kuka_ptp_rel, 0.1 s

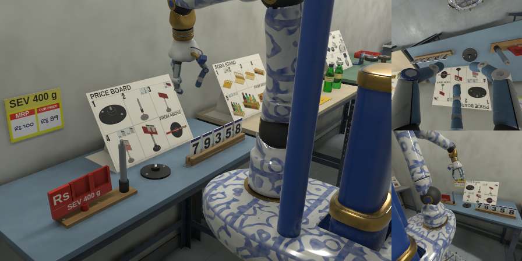R joints 61 -16 55 114 1 67 -52, 400 -27 356, 12 -22 -97, 71 70 -7, 57, tips 0 -37 147, 31 18 146, -31 18 147. Torso joints 533. Base. Camera -352 843 664, 59 -72 -37, -77 -64 2

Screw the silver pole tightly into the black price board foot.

PTP_REL {A1 -1.60, A2 3.20, A3 1.57, A4 -1.65, A5 -2.23, A6 0.42, A7 -3.74}
